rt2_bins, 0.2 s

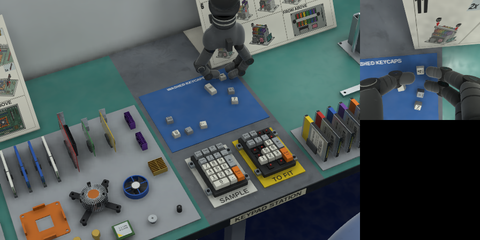R 913 -16 870, 0 -1 -100, -3 -100 1, 19, tips 0 -21 158, 15 20 160, -15 19 160. Camera -237 438 1964, 67 -19 -72, -31 -95 -3

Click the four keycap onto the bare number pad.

0 128 128 122 128 128 128 224 128 128 128 128 128 128 128 128 128
